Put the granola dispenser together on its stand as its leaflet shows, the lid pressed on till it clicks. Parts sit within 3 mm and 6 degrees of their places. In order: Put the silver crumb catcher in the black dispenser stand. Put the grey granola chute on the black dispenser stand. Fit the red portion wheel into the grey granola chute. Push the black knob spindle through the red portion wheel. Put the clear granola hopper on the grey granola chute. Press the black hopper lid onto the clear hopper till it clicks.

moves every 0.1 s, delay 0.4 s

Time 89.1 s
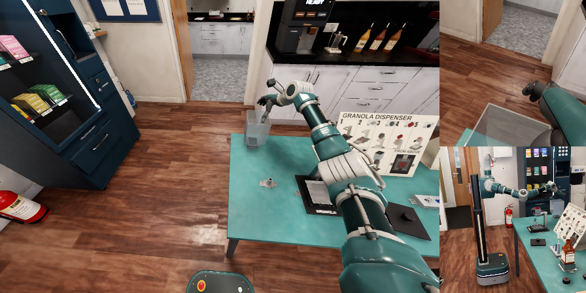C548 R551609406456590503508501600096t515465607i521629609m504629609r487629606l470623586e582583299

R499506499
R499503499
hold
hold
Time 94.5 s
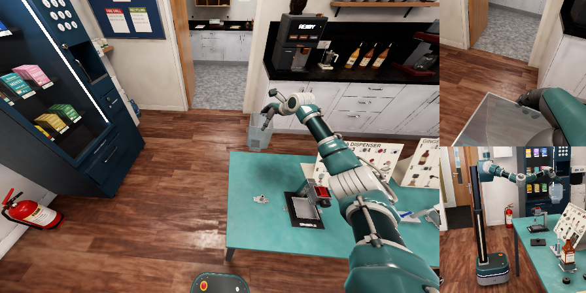C548 R557615398457590508520501598096t517475617i521610622m504609623r487609620l471615595e591589290

R526489461499519499500
R526489461499519499500t497536509i500476505r500489503
R526489461499519499500
R526489462499520499500e518489475
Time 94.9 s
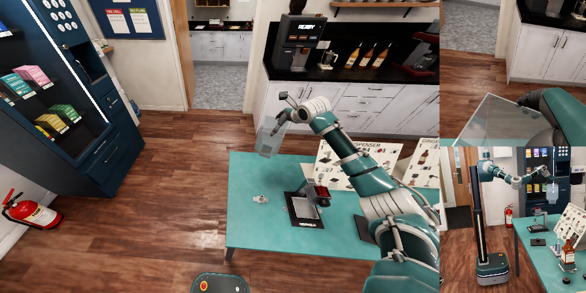C547 R568612383463591519546500589096t517474617i521610622m504609623r487609620l471615595e604591277

R526490462499520499500e517487475
R526490462499519498500
R526490461499519498500
R526490461498519499500
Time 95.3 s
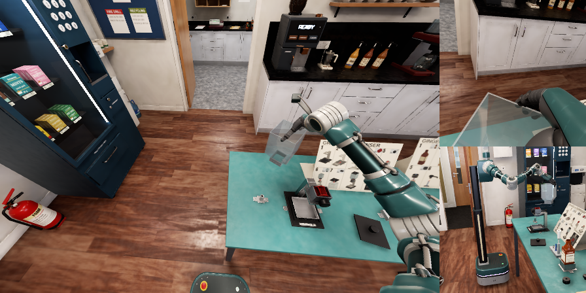C547 R579608368471591528569499573096t517474617i521609622m504609623r487609620l471615595e612590265

R526489462498520499500
R526490462499520498500t497535509m501489502r501488503
R526489463499520498500
R526491463499519499500
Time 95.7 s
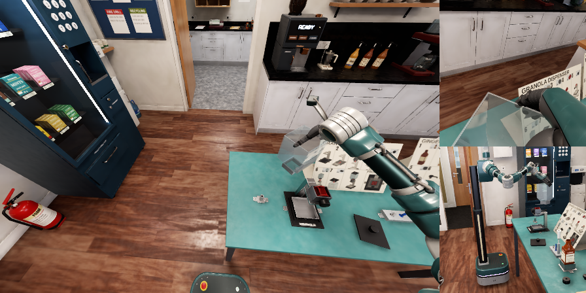C547 R591604353482592535586498551096t517474617i521609622m504609623r487609620l471614595e619585255

R523494467499519499500
R518500472499519499500
R509506484499515499500
R503509493499510499500t496535509i500477505l500501499
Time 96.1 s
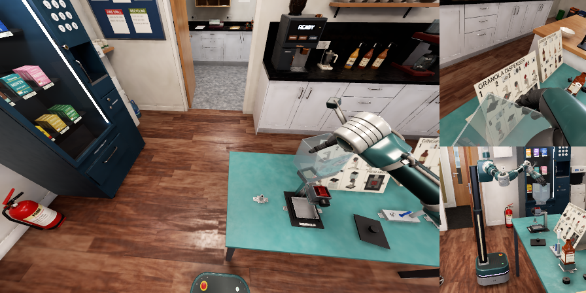C547 R602600338494592538597496525096t517474617i521609622m504608623r487608620l471614595e623579246

R499506499499505499500
R499501499
hold
hold
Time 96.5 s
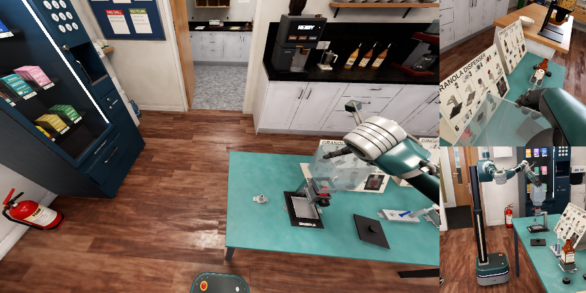C547 R610600328504592538600495500096t517474617i521609622m504608623r487608620l471614595e625575241

hold
hold
R499499500
R500500501499500500500
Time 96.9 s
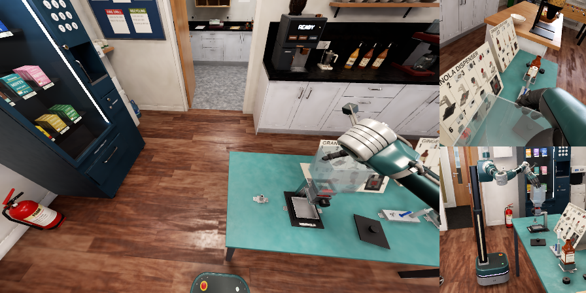C547 R611602327507593537600494496096t517474617i521609622m504608623r487608620l472614595e625577242

R500501501
R500502501i501478505r501487504
R500502500
R499503499
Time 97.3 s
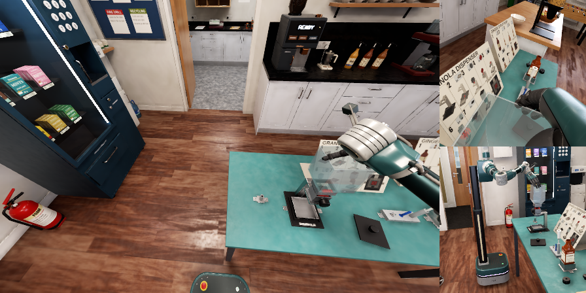C547 R611602327507593537600494496096t517474617i521609622m504608623r487608620l472614595e624577242

R499504498t496534509i500478505m500489501r501485504l500498502
R499504498
R499503499
R498503499
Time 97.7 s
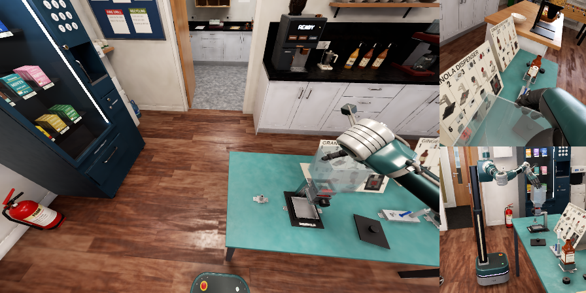C547 R611604328507593536600495496096t517474617i521609622m504608623r487608621l472614595e624578242

R499504498
R500503496
R499499500t494534509l500498501
R498499501
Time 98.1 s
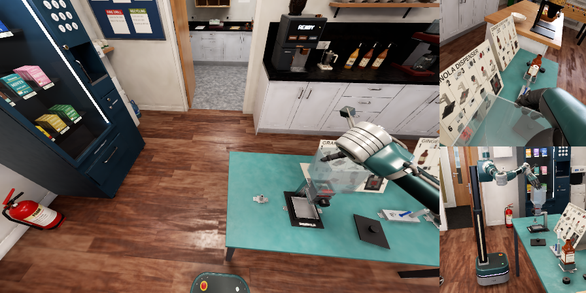C547 R612605328507593536600494496096t518474616i521609622m504608623r488608621l472613596e624578242

hold
Rt493534509i500479505l500498502
hold
hold
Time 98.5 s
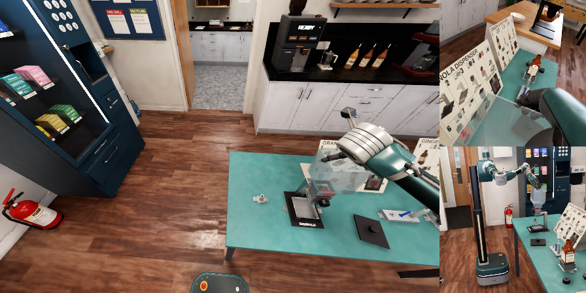C547 R612605328507593536600494496096t519474616i521609622m504608623r488607621l472612596e625578242

Rl500499500
R498498500l500493505
R497497499500500499500
R497498498
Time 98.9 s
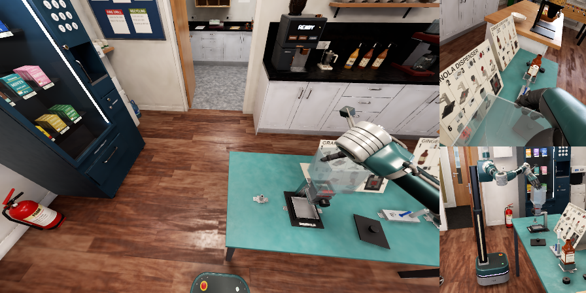C547 R612605328507593536600494496096t518473616i521609622m504608623r488607621l472612597e624578242

R498499497t492534509m500491501
R498501497501500500500
R498502498
R498503498
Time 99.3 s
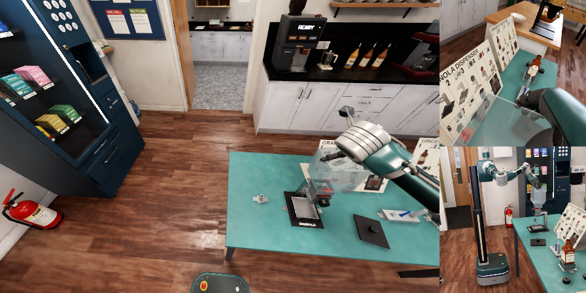C547 R611605328508593535600494496096t518473616i521608623m504607624r487606622l472610598e624578243

R499503499
R499499500500500500500
hold
Rt490535509i501481504l500496503
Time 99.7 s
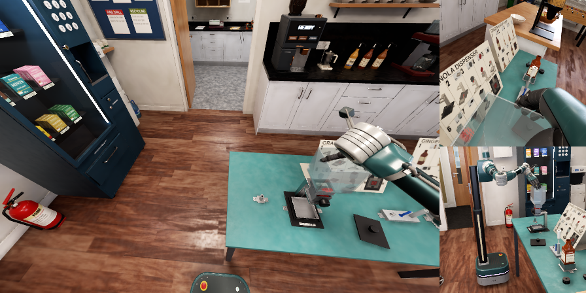C547 R611605327508593536600493496096t518472616i521608623m504607624r487606622l472610598e625578242

R498499498
hold
hold
R499497499t490533509i501483504r502488503l499497502
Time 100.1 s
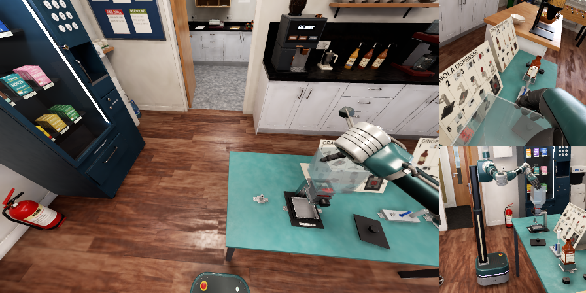C547 R611605328508593536600493496096t518472616i521608623m504607624r487606622l472610599e624578242

R499495499500500500500t490530508i501484504m501492501
R500494499498500500500t490528508i501486504m501493501
R500495499497500501500t490527508i501487504m500494501r501488503l500496503
Rt490525508
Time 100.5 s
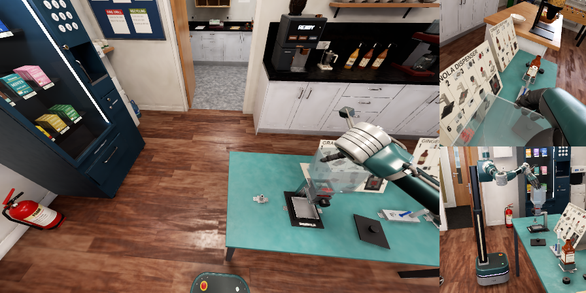C547 R611605327508593536600493496096t518472616i521607623m504607624r487606622l472610598e624578242

R499498499499500500500t490525507i501487503l500497502
Rt491524507
Ri501488503r501489503
hold
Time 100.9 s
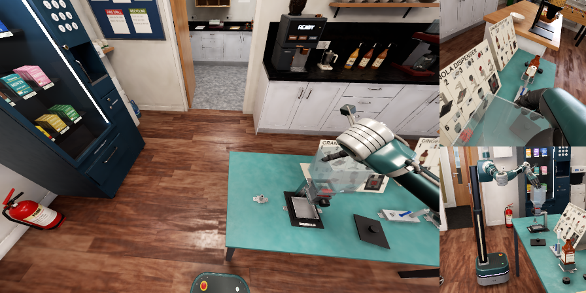C547 R612604327507594533600494496096t517472616i521608623m504607624r487607622l472610598e624578243

hold
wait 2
Rt492523507r502487503
hold
hold
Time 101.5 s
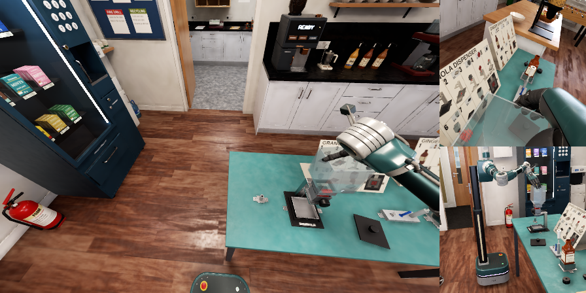C547 R612604327507594533600494496096t516473616i521608622m504607624r487607622l472610598e624578243

R498499499
R497500499499501500500
R497501499
R498502499499500500500t493523507r501488503l499498502
R499503499
R499503499
hold
R498500499l500499501
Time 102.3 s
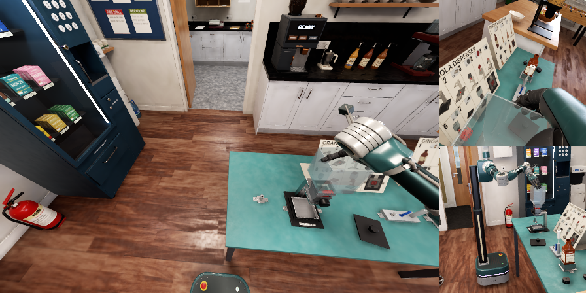C547 R611604327507595532600494495096t517473616i521608622m504607624r488607622l472610598e624579244

hold
hold
hold
R499498499
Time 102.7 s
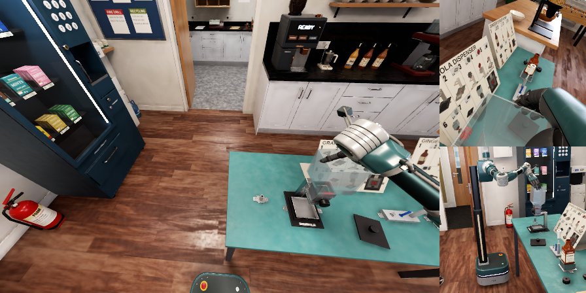C547 R611606327507595531600494496096t517473616i521608622m504608624r487607622l472611598e624579244

R499498500501500500500
R499499500
R499501500t494523507r501487503
R499501498
R501500496
R502499495
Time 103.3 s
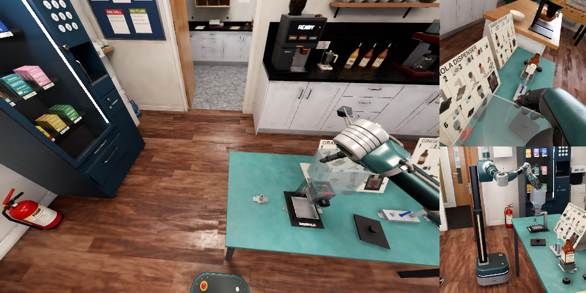C547 R611606328507594532600494496096t517473616i521608622m504608624r487608622l472611597e624579244

R503499495
R502499496
R502499496501500500500
R501501496
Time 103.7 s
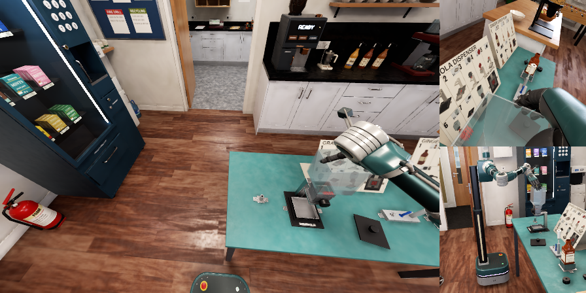C547 R612607327507594532600494495096t517473616i521609622m504608624r487607622l472611597e624579243

R502501495502500501500
R503501494503501501500
R503500494504501502500
R503500494503500502500
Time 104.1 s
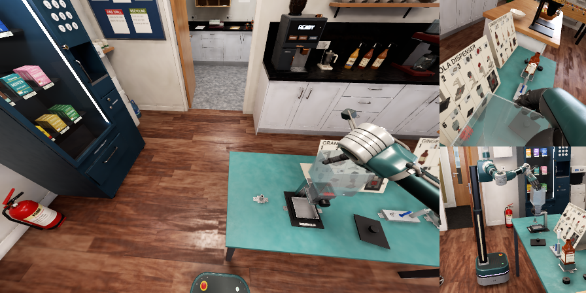C547 R613607326506594533600495496096t518473616i521609622m504608624r487607622l472611598e625577240

R503501494503500502500
R502501494503500502500
R500501496
R499501498501500500500
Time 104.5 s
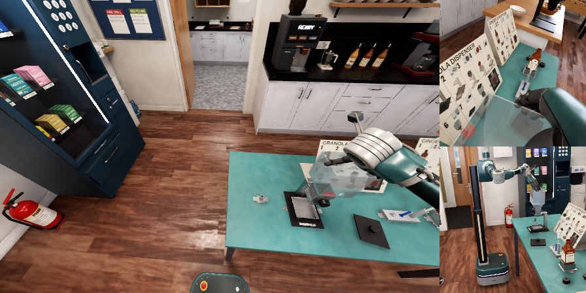C547 R615608324503593537600499495096t518473616i521609622m504608624r487607622l472611598e626573236

R498501499
hold
hold
R499501500t494522507i500490503m499494500r502490503
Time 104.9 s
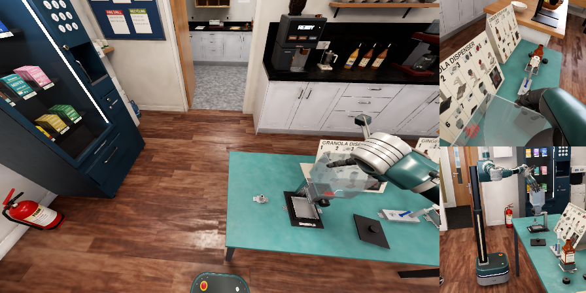C547 R616609323500592540600502495096t518473616i521609622m504608624r487607622l472611598e627567232

Rt499508504i500496502m500498501r501496501l500499500
Rt500499500i500501500m500501500r499500500l500501500
Rt499499499i500500499m500501499r500501499l500502499
Rt499499499i500501499m500502499r500502499l499503497
Rt499498497i500502498m500502498r500502499l500502498
Rt499498497i500505497m500505497r500505497l500504496
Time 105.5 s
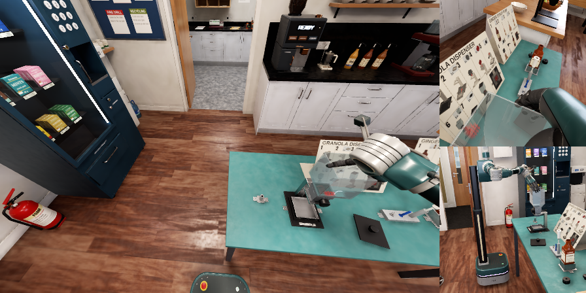C547 R616609323501592540600501495096t519472616i521610622m504609624r488608621l472611597e627568232

Rt500496495i500510493m500512492r500510493l499510491
Rt495495494i500512492m500513491r500512491l498510490
R498499499t496498497m500511493l499507493
Rt497501500i500505496r500507494l499504496
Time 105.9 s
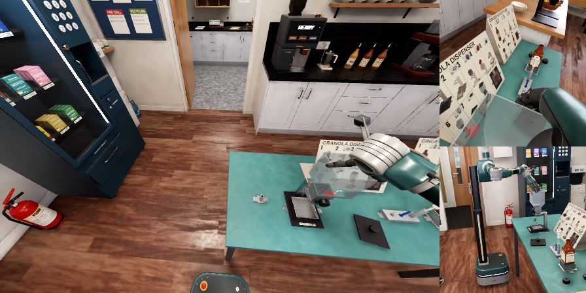C547 R616610323501592540600502495096t519469613i521612620m504611622r487611620l473612596e627568232

Rt500503502l499502498
Rr500503498
R499495499
R499491499t500501501
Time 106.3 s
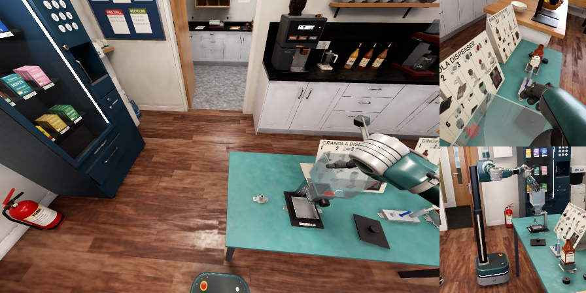C547 R616610323501592540600502495096t515465608i521624612m504625613r487623611l471621589e627568232

R498482499
R498475499
R498474499
R499477499
